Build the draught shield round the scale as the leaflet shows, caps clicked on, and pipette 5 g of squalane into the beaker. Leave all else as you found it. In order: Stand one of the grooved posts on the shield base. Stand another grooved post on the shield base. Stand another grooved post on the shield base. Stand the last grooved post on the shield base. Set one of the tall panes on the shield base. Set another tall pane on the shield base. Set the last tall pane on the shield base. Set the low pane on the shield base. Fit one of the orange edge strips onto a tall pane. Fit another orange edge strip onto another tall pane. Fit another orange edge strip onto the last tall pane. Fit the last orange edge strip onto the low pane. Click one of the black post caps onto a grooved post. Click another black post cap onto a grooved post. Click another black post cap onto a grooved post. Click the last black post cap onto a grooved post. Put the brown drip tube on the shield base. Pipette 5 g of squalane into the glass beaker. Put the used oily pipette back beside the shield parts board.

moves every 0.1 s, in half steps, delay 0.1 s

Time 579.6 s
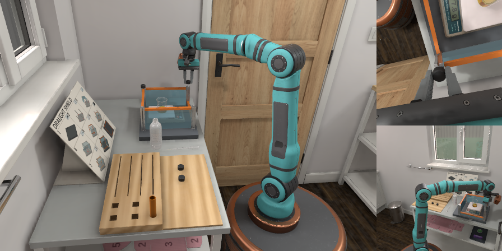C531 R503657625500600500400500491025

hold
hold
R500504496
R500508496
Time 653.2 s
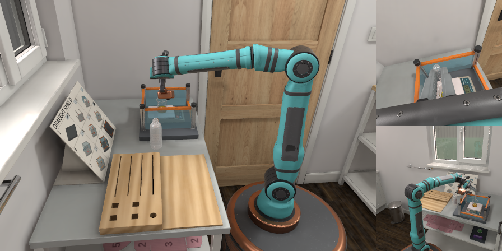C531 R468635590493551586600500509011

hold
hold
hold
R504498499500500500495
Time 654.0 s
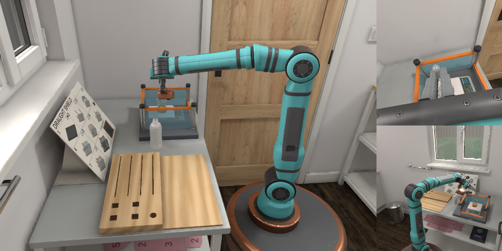C531 R468635590493551586600500509007

hold
hold
hold
hold
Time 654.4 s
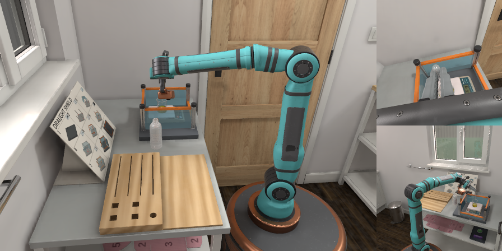C531 R468635590493551586600500509007

hold
hold
hold
hold
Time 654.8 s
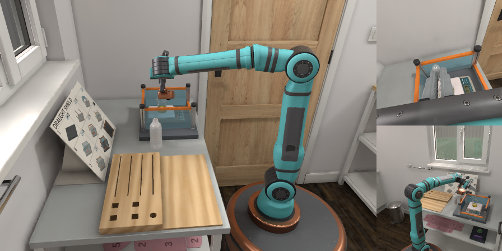C531 R468635590493551586600500509007

hold
hold
hold
hold
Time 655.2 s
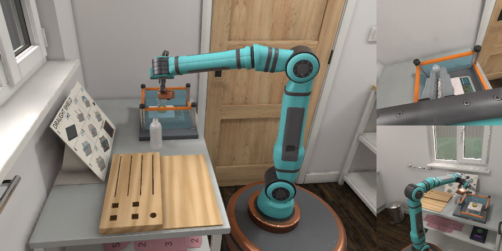C531 R468635590493551586600500509007

hold
hold
hold
hold
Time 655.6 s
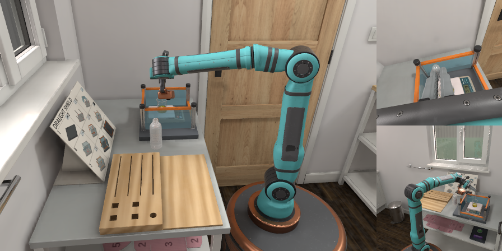C531 R468635590493551586600500509007

hold
hold
hold
hold
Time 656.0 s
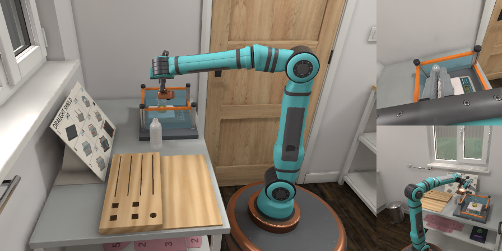C531 R468635590493551586600500509007

R500480490
R500462476
R498456443
R496464411
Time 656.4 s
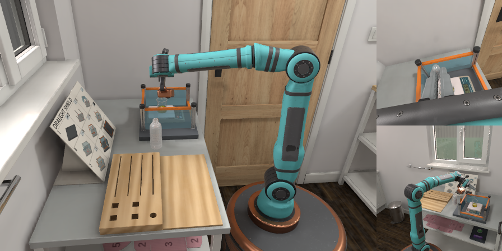C531 R468631587493551586600500508007

R495474389
R495480381
R495484377
R494486377
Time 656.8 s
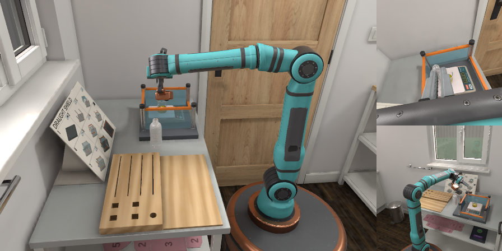C531 R467627567493551586600500509007

R492488375
R493490377
R493494379
R495496389
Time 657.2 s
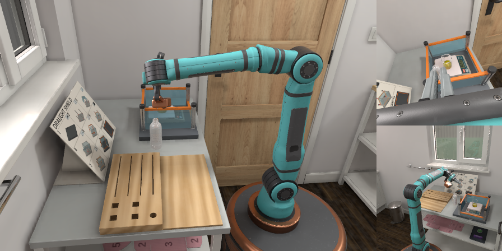C531 R465625544493551586600500509007

R497502411
R499506439
R501506469
hold
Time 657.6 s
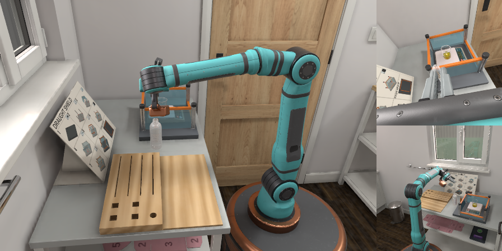C531 R464626528493551586600500509007

hold
hold
hold
hold
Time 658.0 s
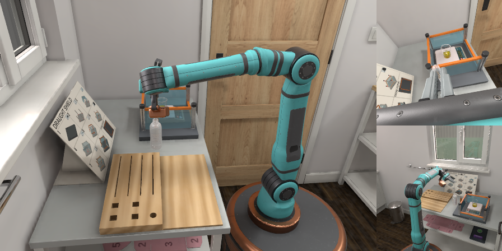C531 R464626528493551586600500509007

hold
hold
R505506503
R505518503
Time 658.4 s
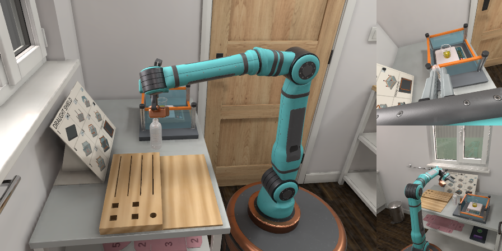C531 R464626528493551586600500509007

R505538503
R502554502
R502566500
R502570500
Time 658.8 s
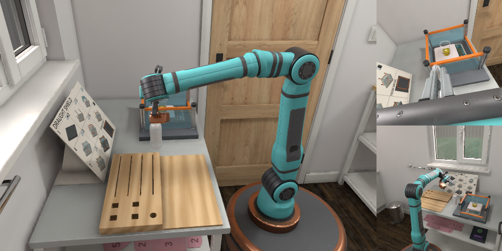C531 R465635528493551586600500508007

R504572501
R504570501
R504558501
R502544500
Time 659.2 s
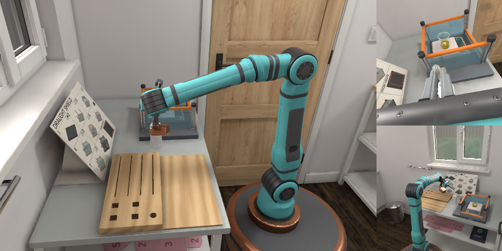C531 R465647528493550586600500509007

R502524502
hold
R502500502
hold
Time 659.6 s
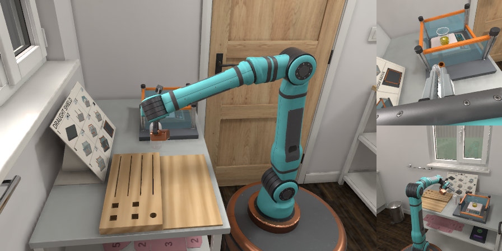C531 R465652528493551586600500508007

hold
R502498502500500500503
hold
hold
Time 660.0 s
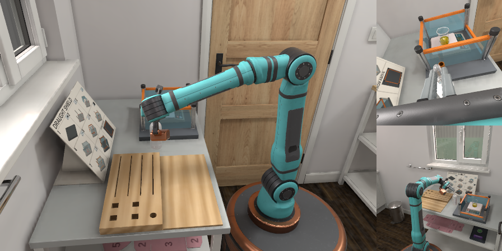C531 R465652528493551586600499509011

R502496500
hold
hold
hold
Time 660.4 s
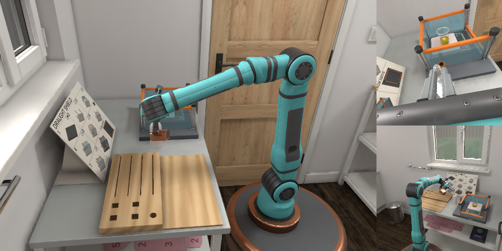C531 R465652528493551586600499509011

hold
hold
R502498502498500502497
hold
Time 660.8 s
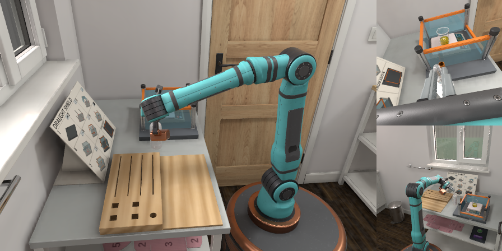C531 R465652528493551586600499509011

R504498501500500500500
hold
hold
hold
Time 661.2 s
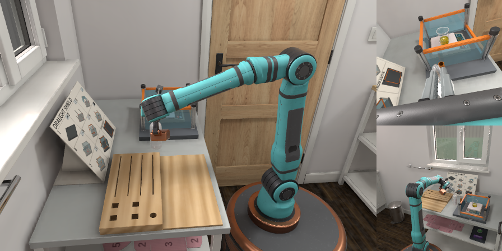C531 R465652528493551586600500509008

R502496502500500500496
R502496502500500500497
hold
R502498502
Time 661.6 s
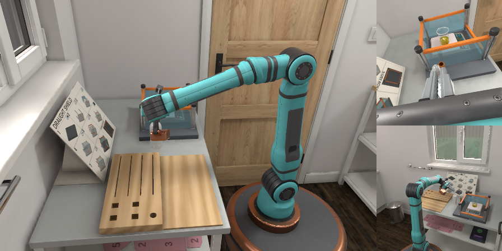C531 R465652528493551586600499509007

hold
hold
hold
hold
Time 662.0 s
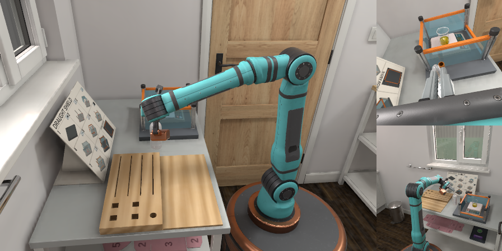C531 R465652528493551586600499509007

hold
hold
hold
hold
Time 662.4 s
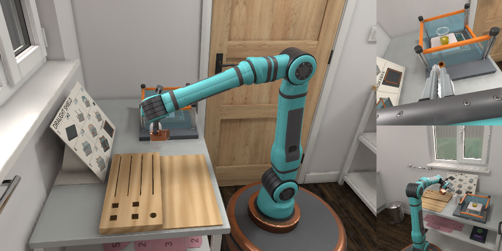C531 R465652528493551586600499509007

hold
hold
R502498502500500502503
hold
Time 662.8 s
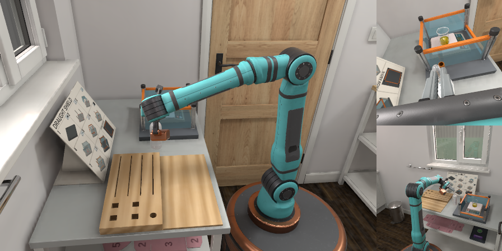C531 R465652528493551586600500509011

hold
hold
hold
hold
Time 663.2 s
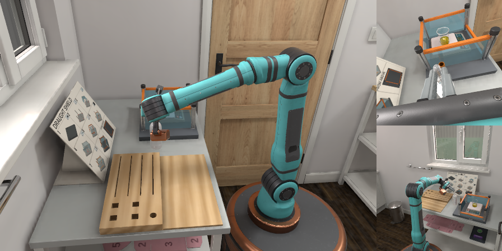C531 R465652528493551586600500509011

hold
hold
hold
hold
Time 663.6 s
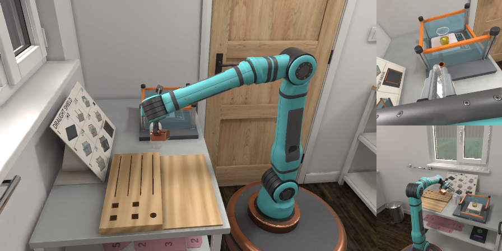C531 R465652528493551586600500509011

hold
hold
hold
hold
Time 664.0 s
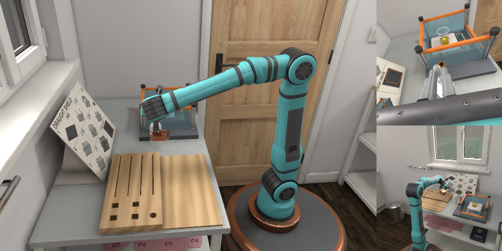C531 R465652528493551586600500509011

hold
hold
hold
hold
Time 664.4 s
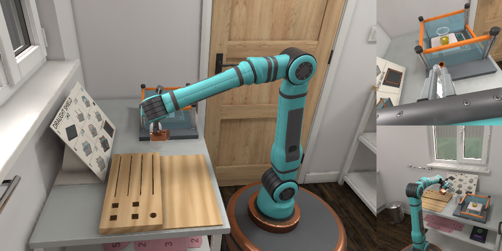C531 R465652528493551586600500509011

hold
hold
R502496500500500500495
hold
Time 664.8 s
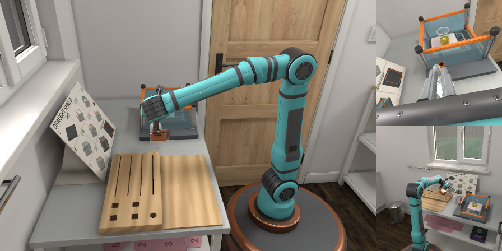C531 R465652528493551586600500509007

hold
R502498502
hold
hold
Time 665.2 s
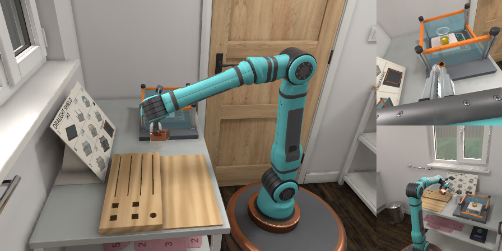C531 R465652528493551586600500509007

hold
hold
hold
hold
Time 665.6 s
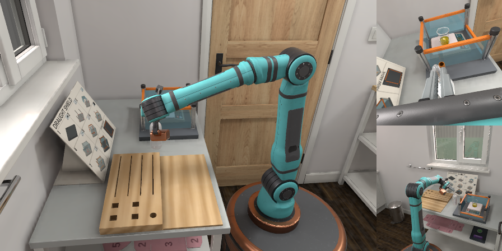C531 R465652528493551586600500509007

hold
hold
R502498502498500500504
hold
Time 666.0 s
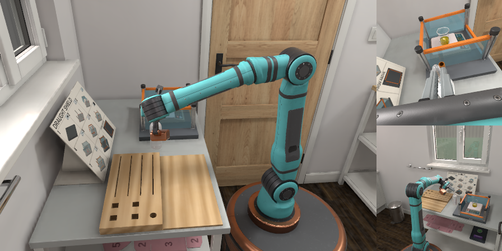C531 R465652528493551586600500509007

hold
hold
hold
hold
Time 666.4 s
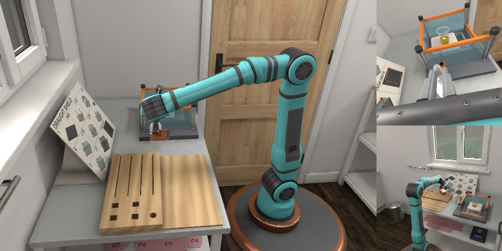C531 R465652528493551586600500509012

R504496501500500500497
R504496501500500500504
R502498502500500500490
hold
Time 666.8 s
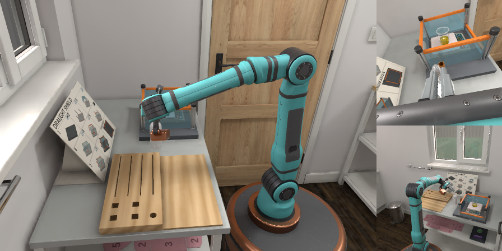C531 R465652528493551586600500509007

hold
hold
hold
R504478499
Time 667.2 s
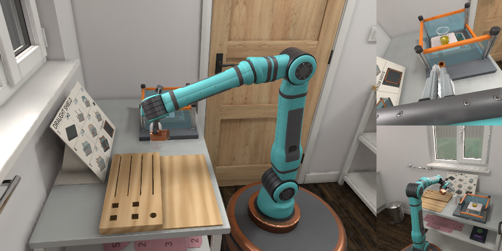C531 R465652528493551586600500508007

R504456499
R504430501
R502414502
R502404502
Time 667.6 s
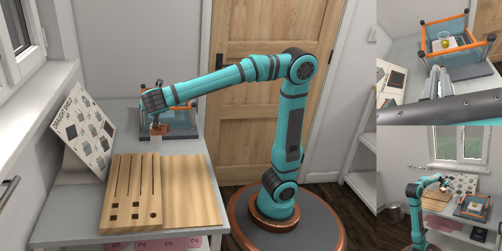C531 R465644528493551585600500509007

R502406502
R507414503500502502500
R511428502497506505500
R520454500488512510500
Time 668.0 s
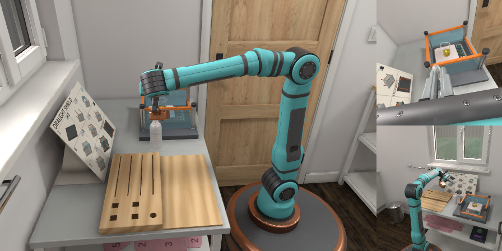C531 R465627528493552585600501508007

R529480501479518518500
R537498501474524522500
R539504499473526523500
R539506498473526524500
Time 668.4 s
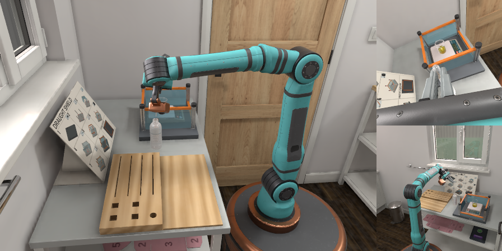C531 R470624528497562579599512495007

R537510499472524524500
R538514499472524523500
R538518498471526525500
R539522498471526524500
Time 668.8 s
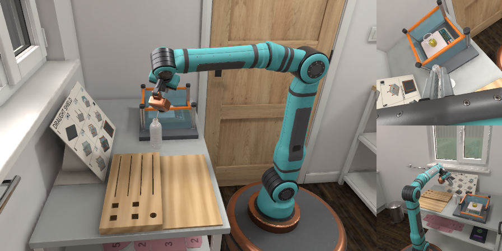C531 R477626528498574567594524476007

R537526497471526523500
R537528497471524523500
R536528497472526524500
R537528497471526525500
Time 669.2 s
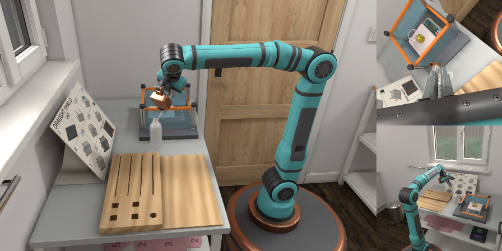C531 R484632527495586551583532454007

R535528497471526524500
R534528498471524524500
R534528496473524524500
R535526496473524524500
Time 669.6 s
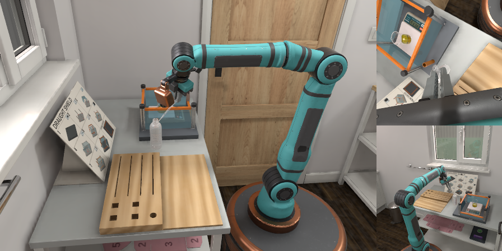C531 R490638527489593536568533435007

R534526496472524523500
R532526496472526523500
R531526496471526523500
R532526496472526524500
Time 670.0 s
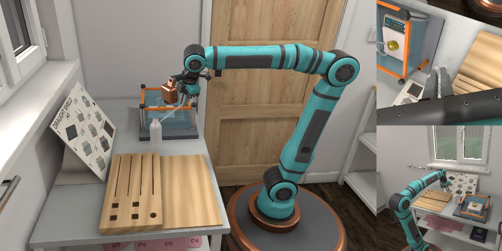C531 R495643526481595524554530421007

R533526498472524525500
R533526496472524523500
R531524497473524524500
R533524497472526524500
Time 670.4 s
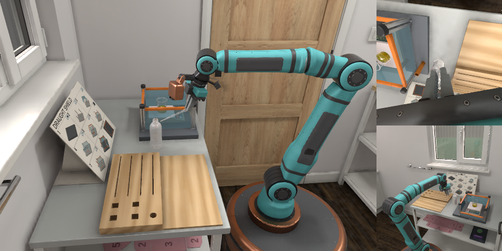C531 R501649525468594509534520408007

R532524497471526524500
R531528498473526523500
R530534499474524522500
R526546498478520520500
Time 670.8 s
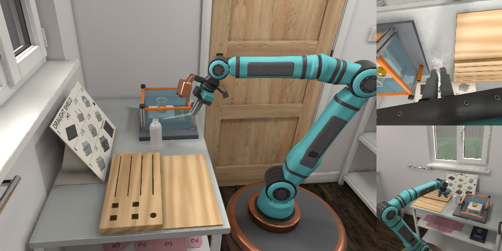C531 R507654525454589499516507401007

R521560500483514516500
R511568499492508508500
R504572499497504503500
R502572499
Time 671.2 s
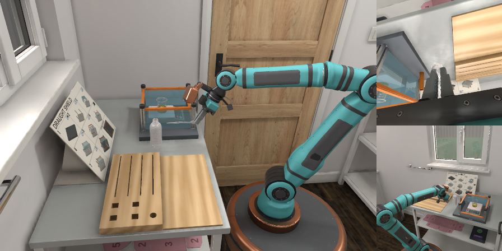C531 R509666525448585496509500400007

R502572500
R502570500
R502570500
R502572499
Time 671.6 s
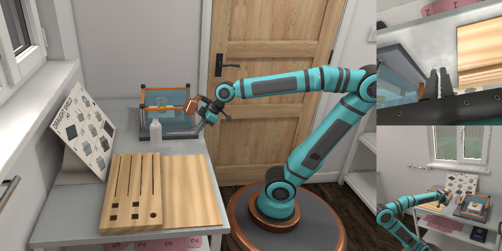C531 R509678525448585496508500400007

R502570499
R500564498
R500554500
R502538500
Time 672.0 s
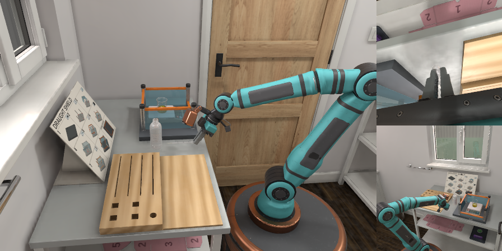C531 R509691525448585496508500400007

R502526500
R502514499
R500510500
hold
